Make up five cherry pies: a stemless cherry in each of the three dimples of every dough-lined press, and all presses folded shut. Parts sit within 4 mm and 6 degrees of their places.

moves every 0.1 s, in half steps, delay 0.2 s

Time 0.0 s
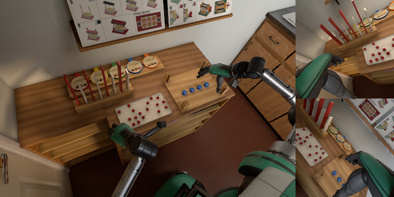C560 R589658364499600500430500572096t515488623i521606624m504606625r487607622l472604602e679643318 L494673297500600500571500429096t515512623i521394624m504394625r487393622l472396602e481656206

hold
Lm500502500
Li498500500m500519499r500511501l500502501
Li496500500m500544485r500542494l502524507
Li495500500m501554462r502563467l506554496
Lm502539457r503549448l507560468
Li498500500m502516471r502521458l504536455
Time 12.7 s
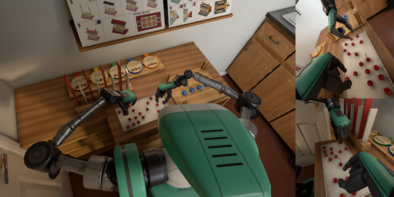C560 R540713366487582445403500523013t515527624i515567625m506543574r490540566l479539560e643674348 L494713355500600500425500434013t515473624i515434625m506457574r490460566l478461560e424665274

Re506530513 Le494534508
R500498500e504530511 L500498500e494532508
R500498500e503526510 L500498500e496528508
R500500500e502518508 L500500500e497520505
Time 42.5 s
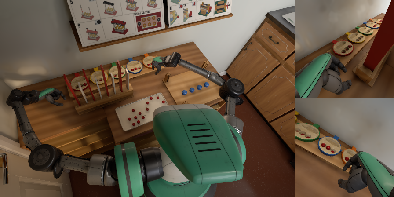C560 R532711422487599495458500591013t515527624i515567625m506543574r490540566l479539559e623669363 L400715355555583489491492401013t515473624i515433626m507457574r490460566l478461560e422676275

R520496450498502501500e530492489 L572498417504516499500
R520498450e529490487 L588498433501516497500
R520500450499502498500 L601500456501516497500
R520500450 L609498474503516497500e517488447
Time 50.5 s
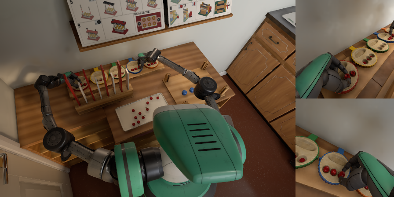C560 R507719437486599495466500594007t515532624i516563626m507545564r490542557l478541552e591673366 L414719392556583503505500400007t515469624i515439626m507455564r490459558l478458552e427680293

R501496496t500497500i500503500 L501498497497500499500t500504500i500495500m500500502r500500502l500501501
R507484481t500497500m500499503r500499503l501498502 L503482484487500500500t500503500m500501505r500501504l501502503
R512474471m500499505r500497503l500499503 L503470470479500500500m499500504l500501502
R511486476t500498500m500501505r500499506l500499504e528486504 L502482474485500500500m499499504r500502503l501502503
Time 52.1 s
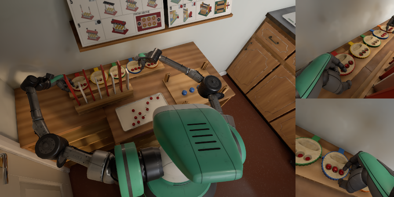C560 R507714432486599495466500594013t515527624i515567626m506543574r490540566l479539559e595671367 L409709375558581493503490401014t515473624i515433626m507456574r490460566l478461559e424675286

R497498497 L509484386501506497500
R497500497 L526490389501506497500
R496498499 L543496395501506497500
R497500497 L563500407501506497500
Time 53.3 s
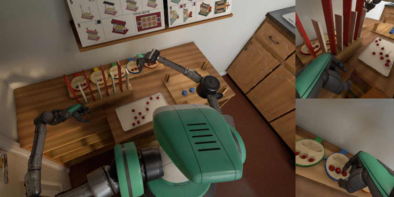C560 R505714431486599495466500594013t515527624i515567626m506544574r490540566l479539559e593671366 L445709334558581490491494401014t515473624i515433626m507457574r490460566l478461559e429669233

R496500499 L604512551504504501500
R497500497 L603510554504504501500
R497498497 L601512554504504501500
R495498497 L596510554504504501500
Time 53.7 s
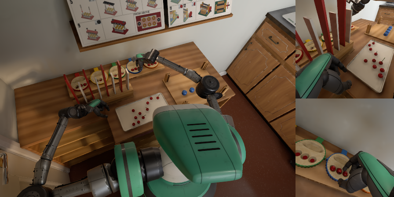C560 R504714431486599495466500594013t515527624i515567626m506544574r490540566l479539559e593671366 L466712344557581490487497401014t515473624i515433626m507457574r490460566l478461559e426669240

R495498497 L588510552504502501500
R495500497 L570508543504502501500
L550506533503502501500
R497500499 L526502517
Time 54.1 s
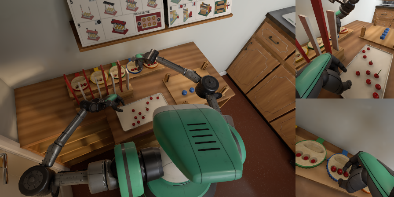C560 R503714430486599495466500594013t515527624i515567626m506544574r490540566l479539559e592671366 L485714355556582491485499401014t515473624i515433626m507457574r490460566l478461559e422674255

hold
R499498498
hold
L502504499
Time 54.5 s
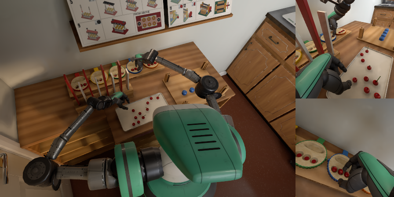C560 R503714430486599495466500594013t515527624i515567626m506544574r490540566l479539559e592671366 L490715358556582491484500401014t515473624i515433626m507457574r490460566l478461559e421676263

L516526497
L530550497e498502513
L536556495e498504515
L532546494e500510515
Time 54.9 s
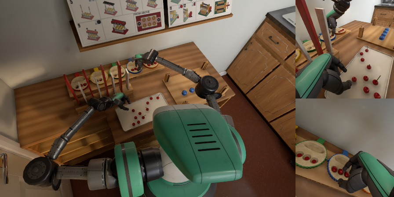C560 R503714430486599495466500594013t515527624i515567626m506544574r490540566l479539559e592671366 L492718358556582491484500401014t515473624i515433626m507457574r490460566l478461559e421676263

L524532495
L513518496t500497500i500504500
L506508498t500495500i500507500
L502506499t500495500
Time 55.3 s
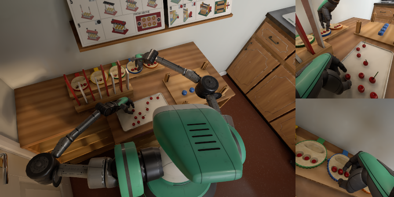C560 R503714430486599495466500594013t515527624i515567626m506544574r490540566l479539559e592671366 L498727357556582491484500401014t515473624i515433626m507457574r490460566l478461559e421678266

Lt500496500i501504500
L500500500t500499500i501504499
Lt500495498i501508497m500500498r500500498l501500499
Lt500494498i501508497m500500497r500500497l501500497
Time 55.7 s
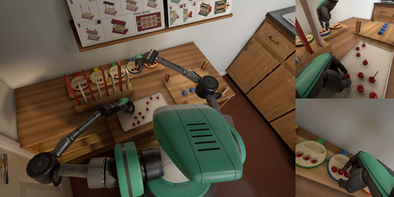C560 R503714430486599495466500594013t515527624i515567626m506544574r490540566l479539559e592671366 L498728357556582491484500401006t515469625i516439626m507457574r490460566l478461559e421678267

R501500497 L500498500t501492498i501507498m500500497r500500497
R504510492 L500486500m500500497r500500497l500500497
R507520489 L499470498m500500497r500500497
R506520492 L494456495m500500497r500500497l500500498
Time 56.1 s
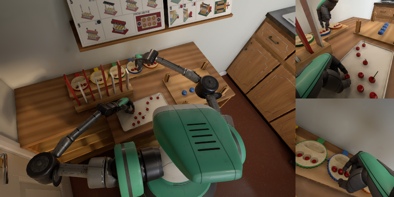C560 R503714430486599495466500594013t515527624i515567626m506544574r490540566l479539559e592671366 L498728357556582491484500401005t515469624i516441625m507456571r490460563l479461557e422678267

R503512497 L485446492m500500497r500500497l500499498
R499508498 L463450482500498500500
R499508498 L441460472498496501500m500500497r500499498l500499498
R498506501 L422468464497496499500
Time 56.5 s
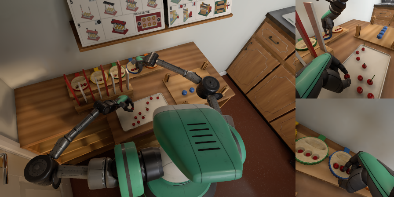C560 R504718429486599495466500594013t515527624i515567626m506544574r490540566l479539559e594672366 L496719356556582491484500401005t515469624i516441625m507456567r490460559l478460554e421676264

R497502505i500501500 L407472458497496499500
R496500508i500502500 L398474456499496498500m500499499r500499499
R497498509i500504500 L398476456499496498500
R497500509 L397480459499494498500
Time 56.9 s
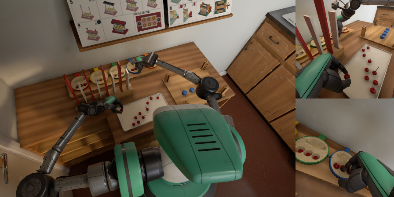C560 R503719429486599495466500594012t515527624i515564625m506544574r490540566l479539559e593673366 L479712348556582492488499401005t515468624i516441625m507456565r490459558l478459552e423672249

R496502508i499506501 L395482459497494499500e522494449
R496504508 L394486462497494499500e519500459
R496504508i498506501 L393488466499494498500e514504471
Ri498508502 L389490474500494500500
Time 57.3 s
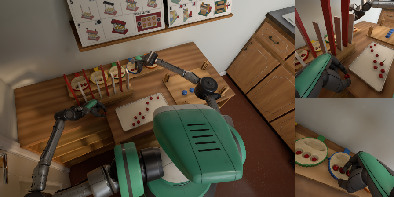C560 R502718430486599495466500594012t515527624i516564624m506544574r490540566l479539559e591673366 L458708339558581494492499400006t515468624i516441625m507455564r490458557l478459552e428669236

R497502505 L387492481500492500500
R499496503i499504501 L387494495500492500500
R500486500i500499500 L392496509500492500500
R503486495i500497499 L396496530500490500500
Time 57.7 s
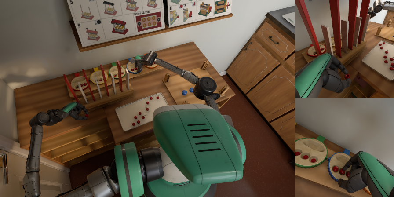C560 R502719432486599495466500594015t515527624i514570626m506544574r490540566l479539559e590673366 L435706334559581498497500400006t515468624i516441625m507455564r490458557l478459552e430669232

R504494492i501497499 L405498551498490501500
R503504495 L423500574499492503500
R502508499 L441502594501492502500
R500510500 L459508605501492502500
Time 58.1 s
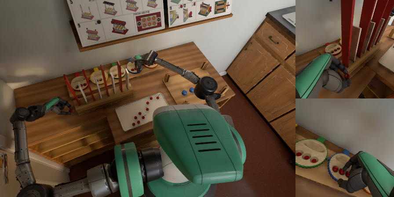C560 R502717430486599495466500594014t515527624i515567625m506544574r490540566l479539559e591672366 L415705342559581502504499400006t515468624i516441625m507455564r490458557l478459552e425671242

R500508500 L474512611501492504500
R502498499 L489518612499492504500
R502486499e502488499 L500522613499492504500
R504472501e503480501 L507526609501492504500e509506596
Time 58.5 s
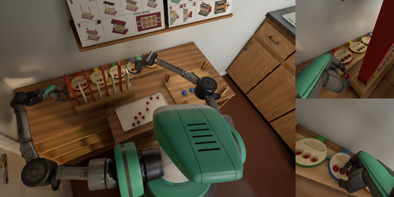C560 R502718431486599495466500594014t515527624i515567625m506544574r490540566l479539559e591673366 L407707363558581505508500400006t515468624i516441625m507455564r490458557l478459552e421674263

R505462503 L512526599501494504500
R507458502 L514522577501494504500
R507460502 L513520557501494504500
R506474500 L508512531
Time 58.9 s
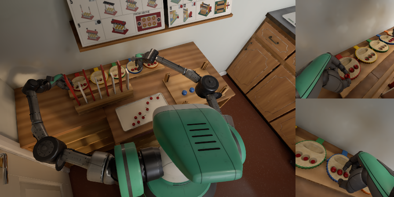C560 R503714431486599495466500594014t515527624i515567625m506544574r490540566l479539559e592670366 L407712381557582506512499401006t515468624i516441625m507455564r490458557l478459552e423676282

R502488499 Lt502492498
hold
hold
hold
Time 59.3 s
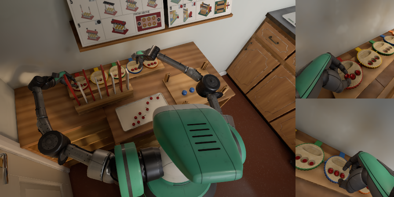C560 R504709431486599495466500594014t515527624i515567625m506544574r490540566l479539559e592668366 L409714389556583508515500401006t516468624i516441625m507455564r490458557l478459552e425677289

hold
L502498499
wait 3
R498532492 L500514500
R494560487 L497528499t500494499i500505499
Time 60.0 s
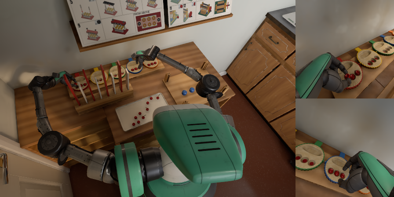C560 R504709431486599495466500594014t515527624i515567625m506544574r490540566l479539559e592668366 L409714389556583508515500401005t516468624i516440625m507455564r490458557l478459552e425677288

R495556489 L498532501t500498500i500502500
R497526497 L500520500t500501500i500500499
R499510498 L500510500t500502500i500499500
R501506497 Lt500502500i500498500
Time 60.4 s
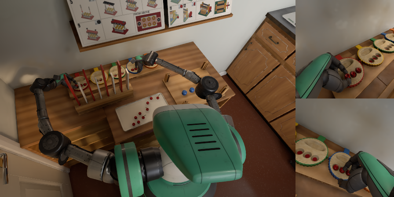C560 R503718430486599495466500594014t515527624i515567625m506544574r490540566l479539559e592672366 L409719389556583508515500401006t516469625i515439626m507455564r490458557l478459552e425678289

R501498497 Lt500502500i500498500
R502488499500498500500 L501498497497500499500t500504500i500496500
R508478487499490503500 L505484482489500497500t500502500i500496500m500499503r500502503l500501503
R518476471497480503500e541488504 L507470469480500498500m500501507r500501506l500501504
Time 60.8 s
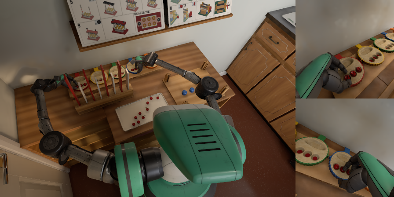C560 R503718429486599495466500594013t515527624i515567625m506544574r490540566l479539559e593673366 L409720389556583508515500401010t516471625i516437626m507455564r490458557l478459552e425679289

R526482463493472504500 L507482475485500498500l500501503
R527492460491464505500 L505506488i499499500m499499503r500500504
R525500461491462505500 L501522497m499500502l500500502
R524500463491460505500 L499514503m500500502r500500502
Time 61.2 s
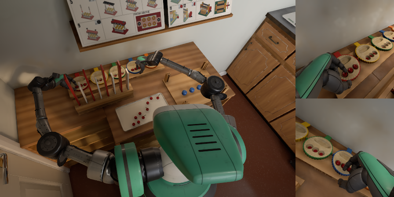C560 R506714423485598490452502588013t515527624i515567625m506544574r490540566l479539559e599671367 L410717384557582501515490402013t516473625i516434626m507456571r490459563l478460556e425676287

R524498461491460505500 L500500500i500499500m500500502r500500502l501500502
R524500461489460505500 L499490496t499500500m500500502l501500502
R524500461489462505500 L498488488
R524500461491462505500 L498488480
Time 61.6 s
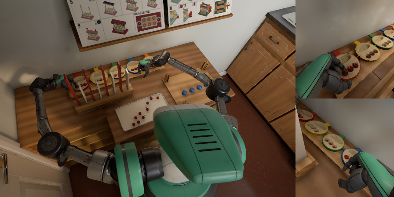C560 R511714415486597480430504571013t515527624i515567625m506544574r490540566l479539559e608675366 L410718384557582500515490402013t516473625i515434625m506456573r490460565l479461558e425677287

R524498461491460505500 L495488472
R524498461491460505500 L495484470
R523500459491460505500 L495482472
R523500459491462505500e510510497 L496480474
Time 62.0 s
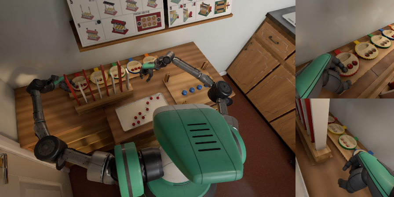C560 R516714407489595471413505548013t515527624i515567625m506544574r490540566l479539559e613679366 L409716380557582500515490402014t515473625i515433626m506456574r490460566l479460559e424676283

R524500461489462505500e506508498 L495478472
R524500461491460505500 L495478472
R524500461491460505500 L495482472
R523498459491462505500 L495484472
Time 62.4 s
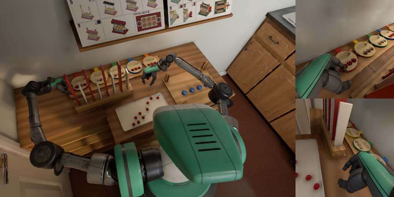C560 R521714398495593463403504523013t515527624i515567625m506544574r490540566l479539559e615682365 L408712374557582500515490402014t515473625i515433626m506456574r490460566l479460559e422675278

R523500459491468505500 L495488472
R522500462493474504500 L495490472
R516500476496486501500
L500498494
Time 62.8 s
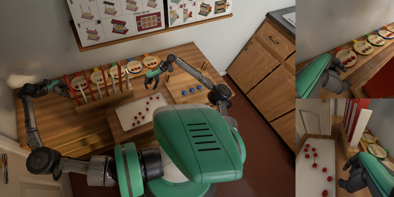C560 R526714390501590457400500498013t515527624i515567625m506544574r490540566l479539559e615685365 L407709369557582500515490402014t515473625i515433626m506456574r490460566l479460559e422674272

hold
R498500501500500500500 L500500500
hold
hold
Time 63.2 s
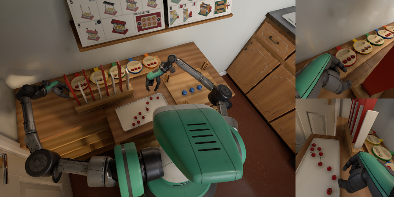C560 R527714388503590456400500494013t515527624i515567625m506544574r490540566l479539559e616685364 L407709367557582500515490402014t515473625i515433626m506456574r490460566l479460559e421674270

hold
R499500498
hold
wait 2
R502526487
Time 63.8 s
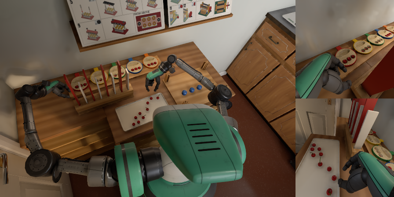C560 R527715387503590457400500493013t515527624i515567625m506544574r490540566l479539559e616686364 L407709367557582500515490402014t515473625i515433626m506456574r490460566l479460559e421674270

R503550476
R504560472e520524492
R503548476e517516493
R503532482
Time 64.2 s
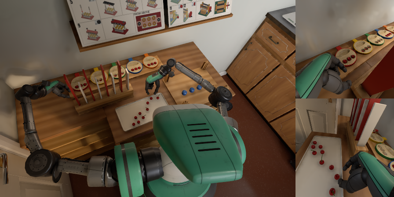C560 R527721384503590457400500494013t515527624i515567625m506544574r490540566l479539559e618688363 L407709367557582500515490402014t515473625i515433626m506456574r490460566l479460559e421674270

R501518489t500503500i499498500
R501508496t500505500i500496500 L499500503501504504500
R499504498 L497500509505508509500
Rt500504500i500496500 L492498515509514514500
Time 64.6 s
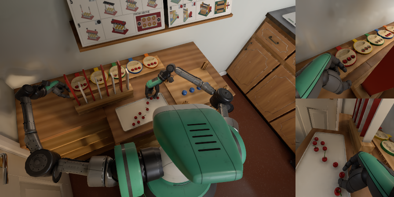C560 R527727381503590457400500494011t515528624i515566625m506544574r490540566l479539559e620691362 L407709367557582500515490402014t515473625i515433626m506456574r490460566l479460559e421674270

Rt500503500i500496500 L491498519512518517500t500502500i499498500
Rt500501500i500499500 L490498522513520521500t500507500i499494500
R502498499t501505498i501496498m500500499r500500499l500500499 L492500521513520523500i500494500e501494523
R502486499t501507498i501494498m500500497r500500497l500500497 L492500521513522523500e504494520
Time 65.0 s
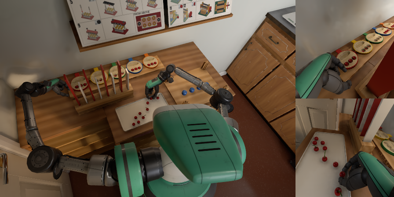C560 R527728381503590457400500494006t515532625i515563626m506544574r490540566l479539559e620691362 L405709371548588500505498400015t515474625i515432626m506456574r490460566l479460559e422674274

R500472500i501493498 L494500521515522522500e503496516
R495456504500502500500m500500497r500500497l501501497 L494502521515522522500
R490450507500504500500m500500497r500500497 L494502521513520523500
R479448521500512500500t500507498m500500497r500500497l500501498 L496500522513520523500
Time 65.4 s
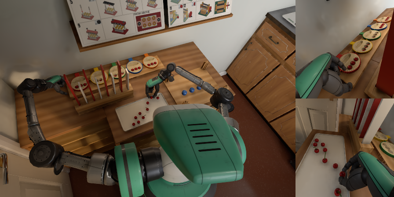C560 R527724381503590457400500494005t515533624i516562625m506544572r490540563l479539556e620690362 L403710375534594503489507401023t515480625i515427626m506456574r490460566l479460559e422673278

R470460532500522500500 L499502523515522522500
R463470541500530500500m500500497r500501498l500501498 L499502523515522522500
R457478545500536500500 L499502523513522523500
R455480545500538500500m500500497r499501498e481480506 L501502525513522523500
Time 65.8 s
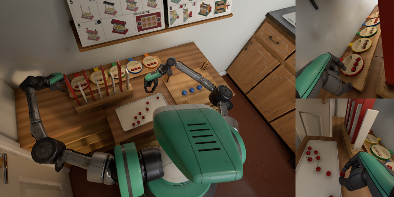C560 R522715386498590456400500505005t515533624i516562625m506544568r491540560l479540554e617686364 L402710380519598509472514405024t515480625i515427626m506456574r490460566l479460559e423674281

R457482545500538500500e481478506 L503502524513522523500
R457486545500540500500 L503504524515522522500
R455490543500540500500r500501499l500500499 L506504525515522522500
R451494545502540499500 L506504527513522523500
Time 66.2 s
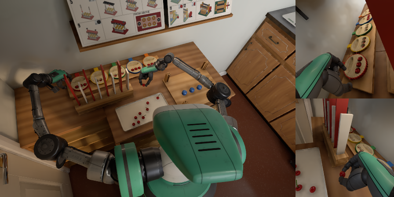C560 R513711396487590458405500530005t515533624i516562625m507544565r490541558l479541553e613682365 L401711386505598517455517412024t515480625i515427626m506456574r490460566l479460559e424674285

R451496545502538499500 L506502527513520523500
R449500543503538501500 L508502527513520521500
R448502541503538501500 L510502524515522522500
R447506538500540500500 L512502524515522522500
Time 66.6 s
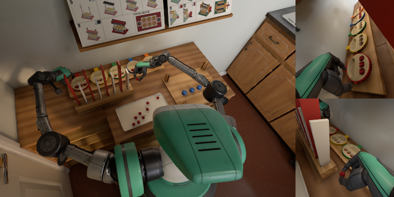C560 R503710406476590463417501555005t515533624i516562625m507544565r490542557l478541552e607680366 L402712392493596527440517422024t515480625i515427626m506456574r490460566l479460559e425675288

R446504536500540500500e456478499 L512504524513522523500
R447506531502540499500 L512504524513522523500
R448508529502538499500 L511504522513522523500
R449510524502538499500 L513504521515522522500
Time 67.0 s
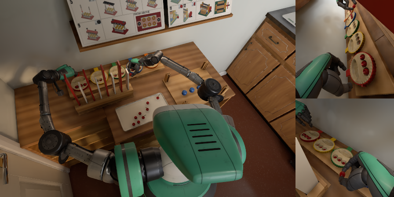C560 R492711414467590471435501576005t515533624i516562625m507544565r490542557l478541552e598677367 L404712397483591538426513434024t515480625i515427626m506456574r490460566l479460559e425677290

R450510522502540499500 L515502522515520522500
R450510515502538499500 L517502522513520521500
R453510510502536499500 L515504521512520519500
R460506506502528499500 L512504519509516516500
